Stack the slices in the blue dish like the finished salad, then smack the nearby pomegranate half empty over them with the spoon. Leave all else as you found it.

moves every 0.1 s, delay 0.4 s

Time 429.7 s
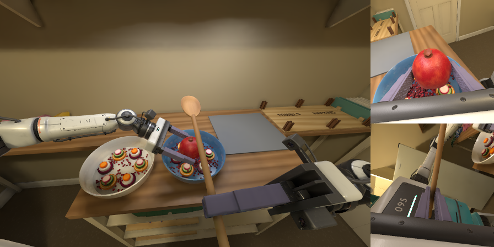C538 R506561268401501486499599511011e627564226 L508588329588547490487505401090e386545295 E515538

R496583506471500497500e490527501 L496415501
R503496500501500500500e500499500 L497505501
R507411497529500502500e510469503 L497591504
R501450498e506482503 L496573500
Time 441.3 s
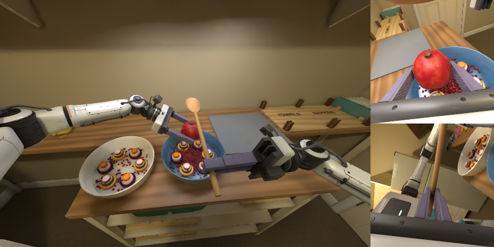C538 R509566292401501487499599515011e620568240 L508595352586550491486506401090e398548305 E515538

R512528502490500501500 L507469500e500482502
R504424493526500502500e510473502 L507577499e512535504
R500473498507501498500e507483499 L503532500e505518501
R504578505472500495500e495517494 L503424499e496466500
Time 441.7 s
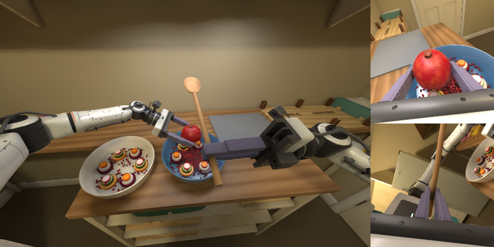C538 R508557291401502488500599515011e622565240 L509592352589544490486506401090e399550304 E515538

R511539499486500499500 L506461498e501479503
R511427492524500503500 L507574498e511534503
R503456497513500499500 L503551499e505527501
R497568503475500495500 L503437498e495471500
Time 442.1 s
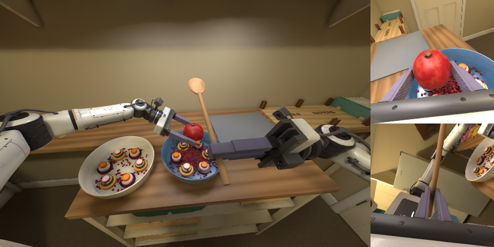C538 R511556291401500488499599516011e623564238 L512592352590543490486505401090e400550305 E515538

R505555500480500499500 L506442497
R515442492519500504500 L507558496
R511425495527501502500 L503593499
R497507499506499499500 L498532499
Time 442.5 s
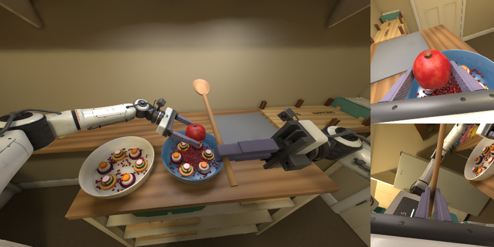C538 R514555290401501488499598518011e624563236 L514594351590543490486505401090e401551305 E515538

R494553501492499499500e493516501 L499484498
R497535500493500500500 L500486499
hold
hold
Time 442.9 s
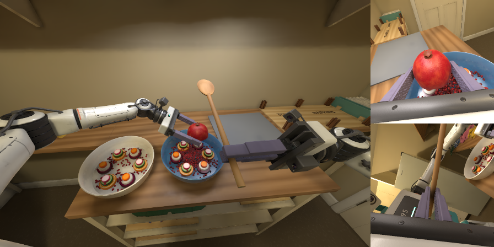C538 R517551289401500489497597524011e625562234 L516598351589544490486506401090e403553306 E515538

hold
hold
hold
hold
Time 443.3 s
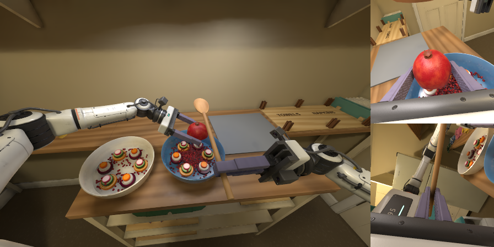C538 R516566290401499488498599516011e623567235 L515595351589545491486506401090e401551307 E515538

hold
R496458496509499501500 L500518500501500501500
R493434493512499501500 L501523500502500501500
R502512499488499497500 L502457499e497476502
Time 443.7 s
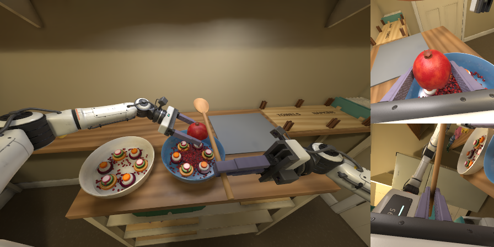C538 R516566290401500488498599516011e623567235 L515595351589545490486506401090e401551307 E515538

R513594505465500497500 L503394498e491447501
R512531499489500501500 L505467496e500481502
R503423491525501502500 L506578496e508538501
R499462495510501498500 L502543497
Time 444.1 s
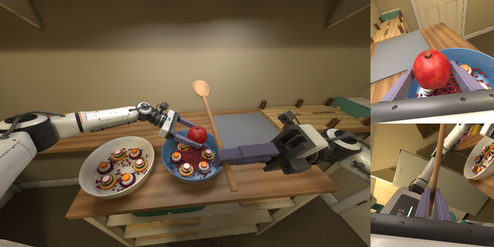C538 R514551289401501487498597525011e624562237 L516600351588546491486507401090e402554306 E515538

R502573501474500495500e496515496 L501430497
R509557498480500498500 L504440496
R509446491518500503500 L505555495
R503431494522500501500 L503574497
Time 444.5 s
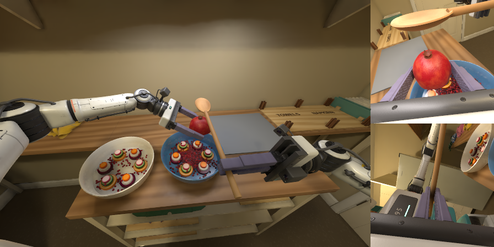C538 R517555289401499487496598519011e624564234 L517593350588547491486508401090e402549308 E515538

R497530498488499497500 L501474496e496485499
R500580498471500497500 L503419495501500502500e494454500
R509494493501500501500 L504506494e502500501
R512413492529501503500 L503592497e509548501
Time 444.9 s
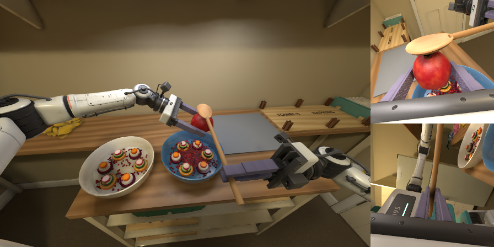C538 R520559288401498487497599514012e625564232 L519588349588547491486508401090e401547308 E515538

R502462496518500500500 L499567498
R494542500496499498500 L499499498
R495548500491500500500 L500480499
R498518500 L499493499
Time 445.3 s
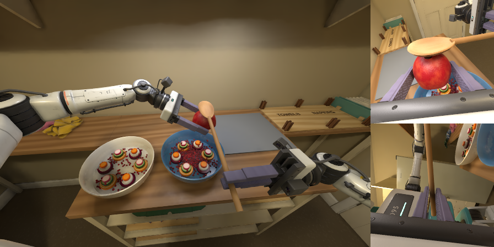C538 R521565286401498487497600507012e625565230 L520582347587548492486508401090e401543308 E515538

hold
L500501500
R499492499502500500500 L501504500
R496458498508501501500 L500519500500500498500
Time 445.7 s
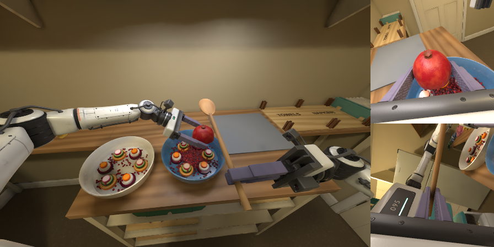C538 R521566285401499487497599516011e625566229 L521594346588547492486508401090e402549307 E515538

R494438497511501502500e505479505 L500522500500500496500
R500511500489500499500 L501459498
R509595504465500496500 L501393497e490445501
R509544497484500500500 L502454495e496470501
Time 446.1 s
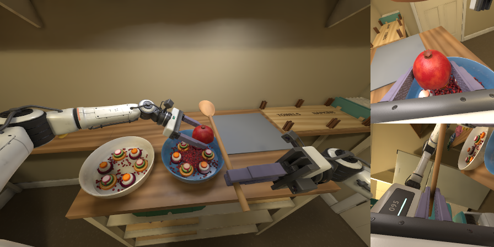C538 R521565285401500487498599517011e626565229 L521595346588547491486508401090e402550307 E515538

R501432490523501502500 L503568495
R496437492519501500500 L501566495
R499541497485500496500e499504496 L500461495
R505583499471500496500e495517497 L502416494
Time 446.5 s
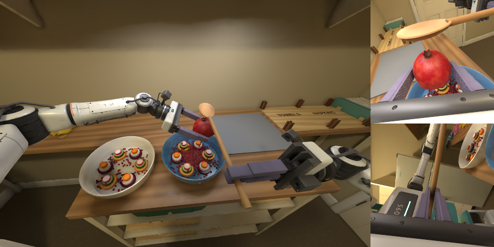C538 R521570285401499488499600501016e626566228 L521578345590544492487508401090e400543306 E515538

R506495493501500501500e502496494 L502505493
R503414490528500503500e509474494 L501588496
R498471494508500499500 L498533495
R495575499473500496500 L499426495
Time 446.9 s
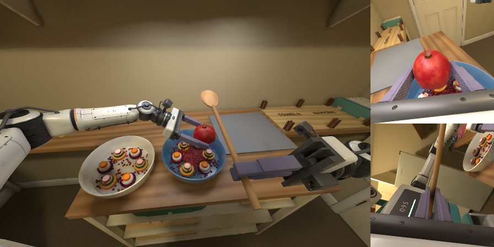C538 R522563283401500489499600509011e628563226 L522584343591542491487508401090e401546306 E515538

R500564496478500498500 L501434494
R506461492513500502500 L501539494e502515500
R506409493530500502500 L499597497e508551500
R499473496514500500500 L498553498499500498500e504529499
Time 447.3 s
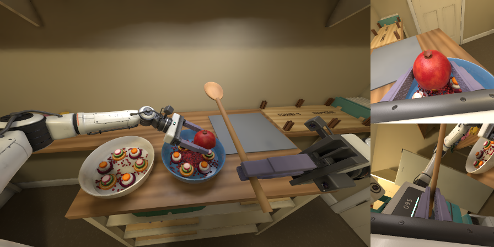C538 R523555280401501489499598517011e630559223 L523592341591541491486508401090e401550305 E515538

R495546500494500499500 L499493498
R497545500492500500500 L500480499
R498515500 L500493499
hold
